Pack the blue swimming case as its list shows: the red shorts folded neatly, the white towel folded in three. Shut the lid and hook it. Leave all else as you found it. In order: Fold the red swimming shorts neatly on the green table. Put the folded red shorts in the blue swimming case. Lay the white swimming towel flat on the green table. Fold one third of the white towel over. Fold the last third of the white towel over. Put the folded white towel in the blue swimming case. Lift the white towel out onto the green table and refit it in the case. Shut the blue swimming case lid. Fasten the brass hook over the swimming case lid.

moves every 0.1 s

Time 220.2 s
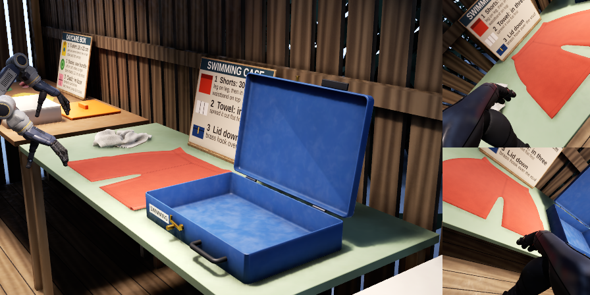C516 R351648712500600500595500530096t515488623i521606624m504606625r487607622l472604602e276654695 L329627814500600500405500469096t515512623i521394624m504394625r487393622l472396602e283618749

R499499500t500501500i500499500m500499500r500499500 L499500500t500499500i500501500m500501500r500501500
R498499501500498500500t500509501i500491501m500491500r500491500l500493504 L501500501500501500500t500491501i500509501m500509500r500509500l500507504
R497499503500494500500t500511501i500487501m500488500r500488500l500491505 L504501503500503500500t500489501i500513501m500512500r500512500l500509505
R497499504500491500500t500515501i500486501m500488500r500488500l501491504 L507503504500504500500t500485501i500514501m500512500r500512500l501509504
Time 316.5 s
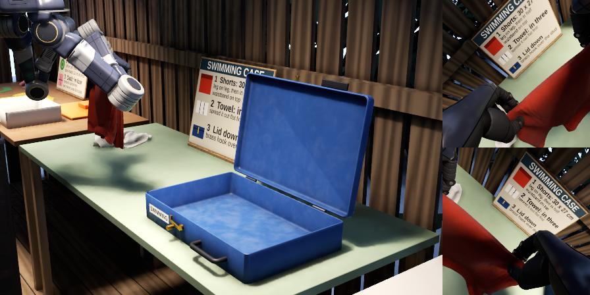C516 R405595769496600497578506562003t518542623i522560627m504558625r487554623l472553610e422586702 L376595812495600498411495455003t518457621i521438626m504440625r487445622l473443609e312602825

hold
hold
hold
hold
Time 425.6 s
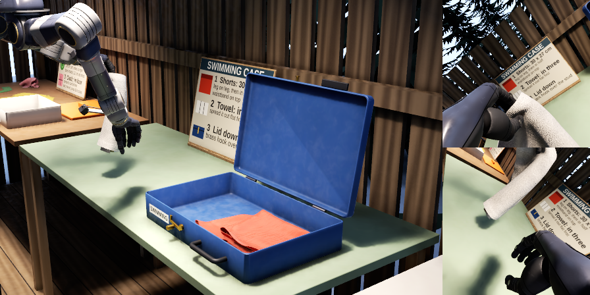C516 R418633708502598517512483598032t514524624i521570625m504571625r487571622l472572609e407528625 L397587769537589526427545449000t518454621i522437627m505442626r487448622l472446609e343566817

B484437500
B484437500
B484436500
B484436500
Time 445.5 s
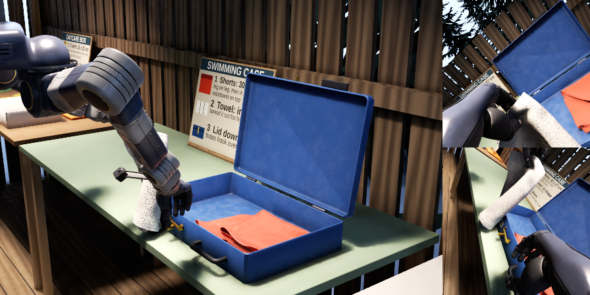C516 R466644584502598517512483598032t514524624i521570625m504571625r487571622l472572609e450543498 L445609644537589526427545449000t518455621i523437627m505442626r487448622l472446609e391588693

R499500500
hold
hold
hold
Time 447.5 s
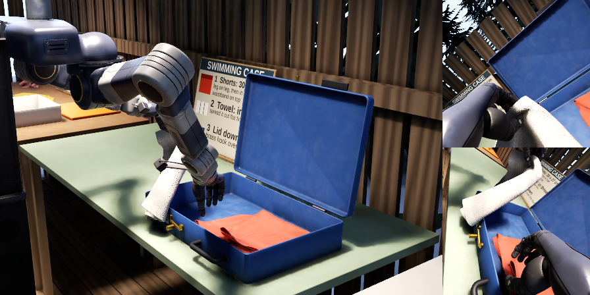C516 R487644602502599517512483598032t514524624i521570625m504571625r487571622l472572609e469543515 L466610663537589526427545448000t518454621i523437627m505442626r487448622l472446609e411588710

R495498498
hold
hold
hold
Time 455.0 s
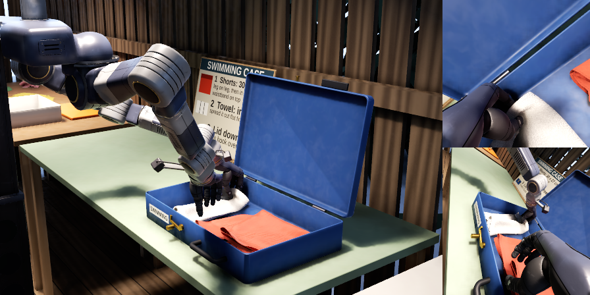C516 R486644601502598517512483598032t514524624i521570625m504571625r487571622l472572609e470543515 L507671690496600497418495443000t516455622i519438627m504443626r487449622l472446609e414597698

L500500500502500496500t501490495i502513495m500502497r500494500l499495501
L499500501502500496500t500510501i502499498m500492499r500486501l498487501
L499500501502500496500t499522503i501491499m500486500r500482500l500482500
L499500500503500496500t498525503i500490499m500486500r501488499
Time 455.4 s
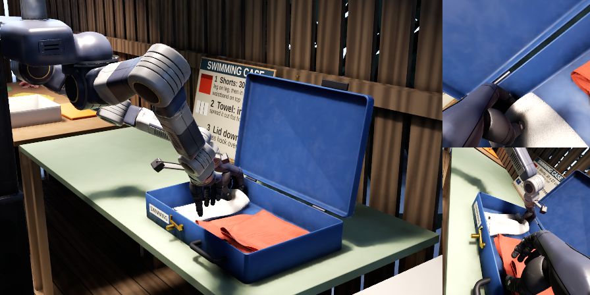C516 R486644601502598517512483598032t514524624i521570625m504571625r487571622l472572609e470543515 L508672690502600501418502443020t516468624i521434625m504433625r487434622l471432610e412599699

L499499500503500496500i500490500m500491500r501491499l501491499
L498499500503500496500t499510500i500496500m500497500r500495500l501495499
L498498501503499496500t500506500i500499500r500496500
L498498500502499496500e499500502
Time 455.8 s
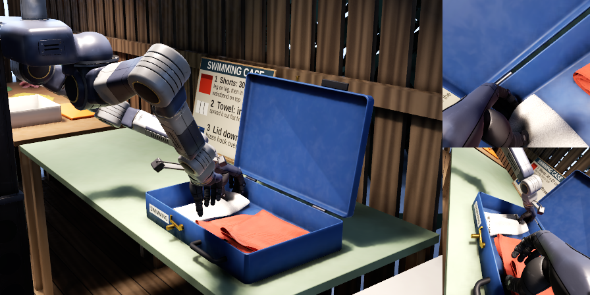C516 R486644601502598517512483598032t514524624i521570625m504571625r487571622l472572609e470543515 L508671691508600506419510443039t515481624i521427625m504427625r488428622l472425609e411600700

L499498499502500496500i500501500
L499496500502500497500t500499500r500502500l500503500
L498495500502500497500t500493500i500502500m500501500r500505500l500505500
L497492500t501487498i500504499m500503499
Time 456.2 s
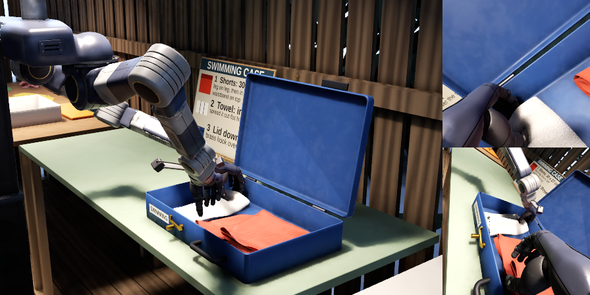C516 R486644601502598517512483598032t514524624i521570625m504571625r487571622l472572609e470543515 L508670690512599508419515443038t515481624i521428625m504428625r488429622l472427609e410600701

L497488501501500498500t501485497i500506499m500504499l500503500
L498484500501500498500t501491498r500503500l500503500
L497483500501500499500t499508502i500496501m500498501r500495500l500495500
L495481499
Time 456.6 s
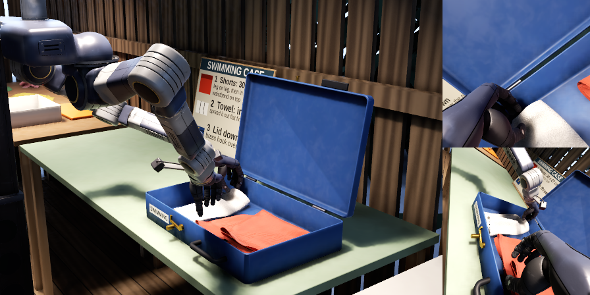C516 R486644601502598517512483598032t514524624i521570625m504571625r487571622l472572609e470543515 L507663690514598510419517443027t515473623i521431625m504430625r488430622l472428609e408599703

L493480498499500501500l500495500e499492509
L490478496499500502500
L487477495498500503500
L486478494498500503500
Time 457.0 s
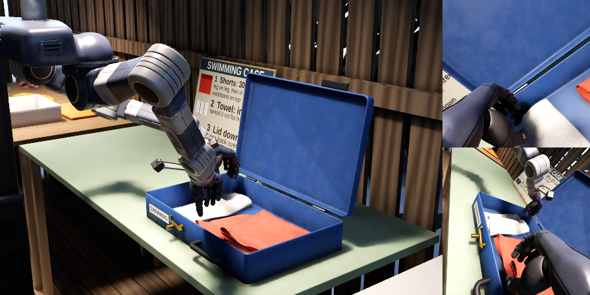C516 R486644601502598517512483598032t514524624i521570625m504571625r487571622l472572609e470543515 L503653688511599508419514443036t514479625i521428625m504428625r488427622l472425609e406597707

L485480493498501504500
L482484492497500504500
L480486491497500503500e495496507
L478488489498500503500e494496507
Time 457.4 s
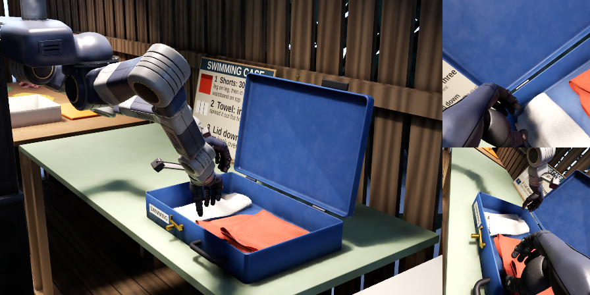C516 R486644601502598517512483598032t514524624i521570625m504571625r487571622l472572609e470543515 L495646684506600504418508443036t514479625i521428625m504428625r488427622l472425609e404595711

L475490488498500504500e494499505
L472492486497500505500e493502504
L472493486497500504500e492503504
L482496491
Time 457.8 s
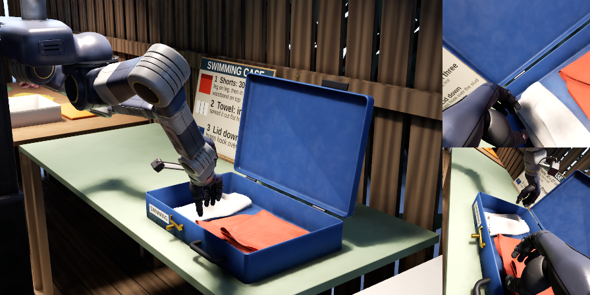C516 R486644601502598517512483598032t514524624i521570625m504571625r487571622l472572609e470543515 L484643678501600500418501443036t514479625i521428625m504428625r488427622l472425609e400595713

L493499497
L498500500500500501500
hold
Lt501503500i500497500m500496500r500497500l500497500
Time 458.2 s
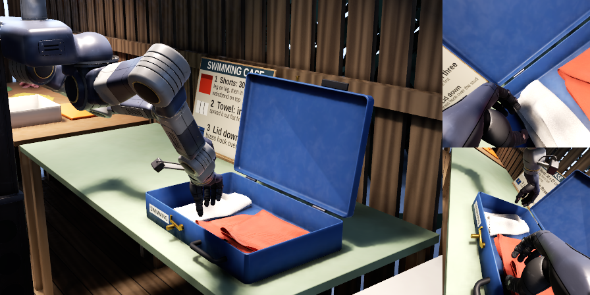C516 R486644601502598517512483598032t514524624i521570625m504571625r487571622l472572609e470543515 L483643678500600500418500443036t514479625i521427626m504428625r488427622l472425609e400596713

L498501499500504500500t501507500i500493500m500493500r500493500l500494500
L498502498500508500500m500493500l500494500
L497503498500510500500l500496500
L497503497500511500500l500498500
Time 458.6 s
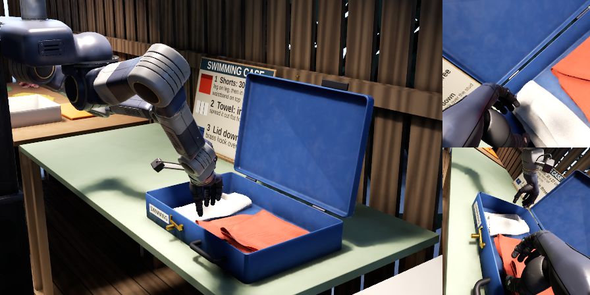C516 R486644601502598517512483598032t514524624i521570625m504571625r487571622l472572609e470543515 L483644677500600501412500453050t515485625i521421625m504421626r488420622l472419609e398596714

L497504496499513500500
L497505496499514500500e492497507
L497504497500515499500e492495508
L497504496500515499500e492496507
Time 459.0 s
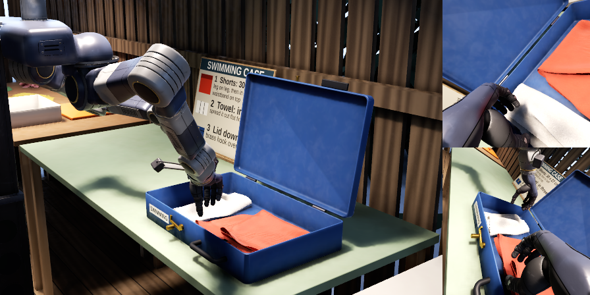C516 R486644601502598517512483598032t514524624i521570625m504571625r487571622l472572609e470543515 L482647675500600500404500473050t515486625i521421625m504420626r488420622l472418609e395595717

L496505496500516500500e492496506
L496505496500517500500e493495507
L496505496500517500500e494494507
L496506496500518500500e496493506
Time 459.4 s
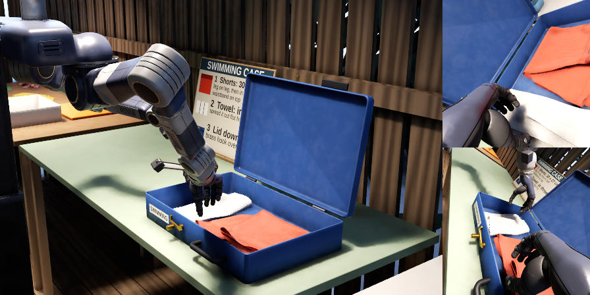C516 R486644601502598517512483598032t514524624i521570625m504571625r487571622l472572609e470543515 L481649673500600500400500499050t515486625i521421625m504420626r488420622l472418609e392593720

L497506495499518500500e497491506
L496506495499518500500e500490505
L496506495500518500500e501490505
L496506495500518500500e503490504
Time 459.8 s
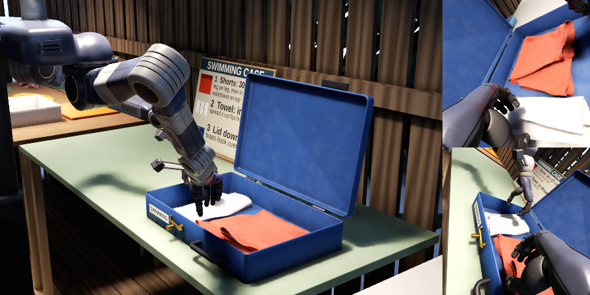C516 R486644601502598517512483598032t514524624i521570625m504571625r487571622l472572609e470543515 L480652670500600500404500527050t515486625i521421625m504420626r488420622l472418609e391588722

L496506495500518499500e504491502
L497505496500517499500
L497505496500516500500
L496505496500516500500
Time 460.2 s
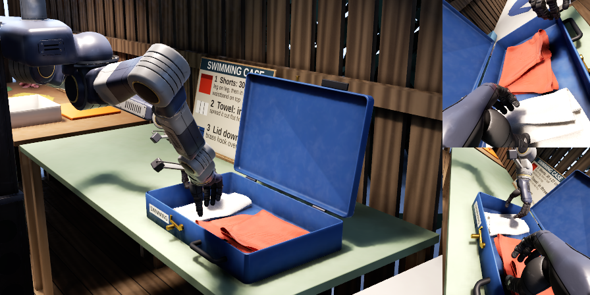C516 R486644601502598517512483598032t514524624i521570625m504571625r487571622l472572609e470543515 L479655669500600500414500551050t515486625i521421625m504420626r488420622l472418609e393585723

L497504496500516500500
L497504496500515500500
L496504496500513500500
L497504496500512500500
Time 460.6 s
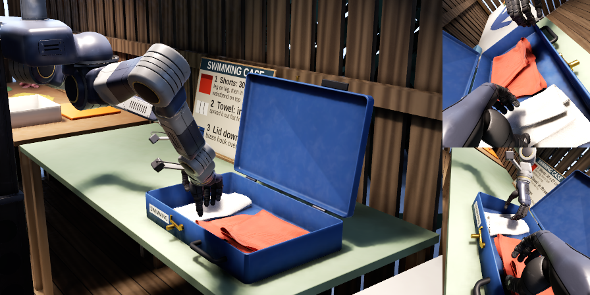C516 R486644601502598517512483598032t514524624i521570625m504571625r487571622l472572609e470543515 L478657667500600500427500568050t515486625i521421625m504420626r488420622l472418609e394587721

L497503497500511500500
L497503498500509500500e504502497
L498501499500505499500
L499500500
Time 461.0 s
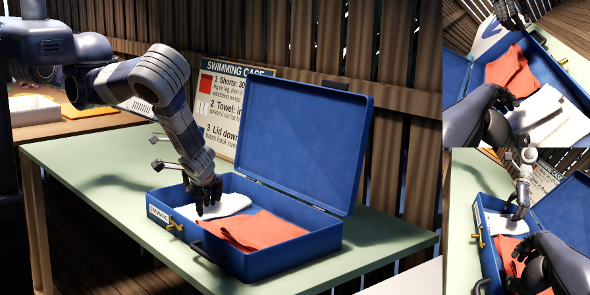C516 R486644601502598517512483598032t514524624i521570625m504571625r487571622l472572609e470543515 L478658666500600500434500576050t515486625i521421625m504420626r488420622l472418609e395588720

hold
hold
L495500496499500500500t500508500i500492500m500492500r500492500l500492500
L491501492t500511500i500489500m500489500r500489500l501491500
L489503490499500499500i500490500r500490500
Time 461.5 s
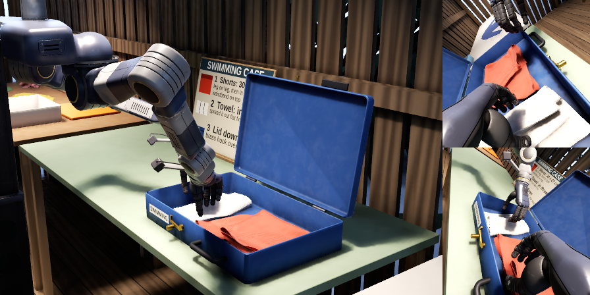C516 R486644601502598517512483598032t514524624i521570625m504571625r487571622l472572609e470543515 L476659664500600499434501576063t515492625i521414626m504414626r488414622l472411609e394589720

L488505489498500498500l500496499
L489507490498500498500
L490508492498500499500
L491509493499500499500e496505499
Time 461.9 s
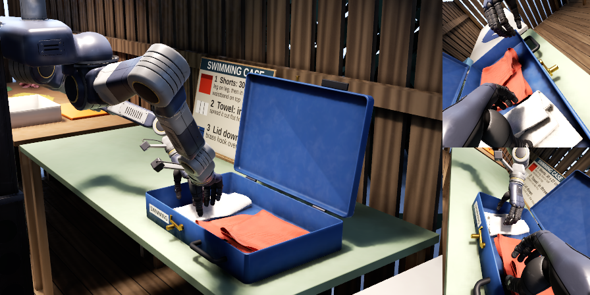C516 R486644601502598517512483598032t514524624i521570625m504571625r487571622l472572609e470543515 L472662660503600496435504575072t515497625i521409626m504410626r488409622l472407608e391592720

L493510495499500499500e497504499
L495512497499500499500
L496514498499500499500
L497514499499500499500
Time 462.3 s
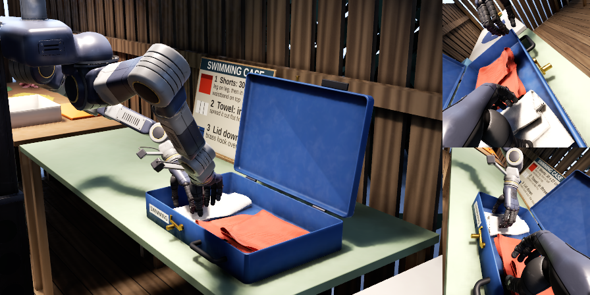C516 R486644601502598517512483598032t514524624i521570625m504571625r487571622l472572609e470543515 L470667658504600495435506575072t515497625i521409626m504410626r488409622l472407608e389595719

L497514499
L498513500
L498511500
L499506500
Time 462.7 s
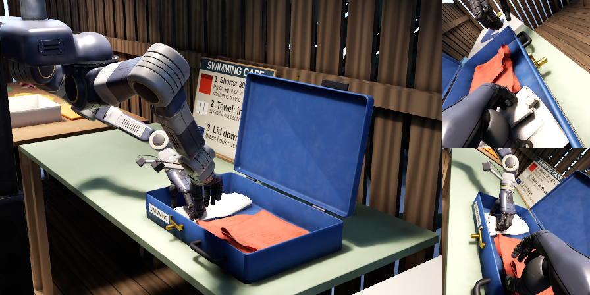C516 R486644601502598517512483598032t514524624i521570625m504571625r487571622l472572609e470543515 L470673658504600495435507575072t515497625i521409626m504410626r488409622l472407608e388599717

hold
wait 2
L498500501t500504500i500497500m500496500r500496500l500497499
L497500502t499506500i500494500m500494500r500495500l500496498
Lt499507499
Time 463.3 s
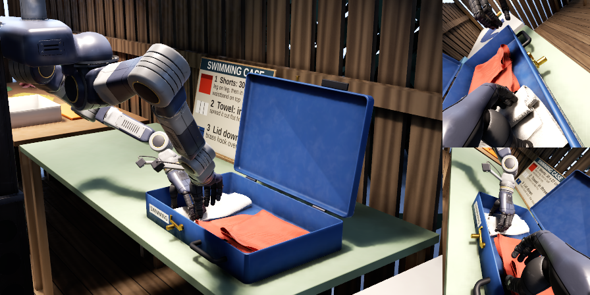C516 R486644601502598517512483598032t514524624i521570625m504571625r487571622l472572609e470543515 L470673658504600495435507575077t515498625i521406626m504406626r488406622l472405607e388599717

L497501502t499509499i500496500m500496500r500496500l500496498
L497500503t500510499
L496500503t500512498i500497500m500496500r500496500l499494497
L496500503
